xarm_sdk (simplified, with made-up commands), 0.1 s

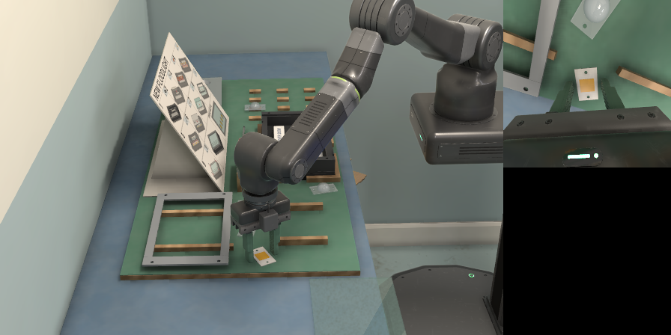R 571 483 25, 0 0 -100, -89 -46 0, 45. Base. Camera 557 1758 932, 2 -87 -49, -100 -1 -3
arm.set_servo_cartesian([570.6, 482.9, 25.4, 179.8, 0.0, -62.6])
arm.set_gripper_position(347)
base.move(0.0, 0.0, 0.0)

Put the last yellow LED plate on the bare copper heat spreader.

arm.set_servo_cartesian([571.1, 482.8, 24.4, 179.7, 0.0, -62.6])
arm.set_gripper_position(224)
base.move(0.1, 0.2, 0.0)
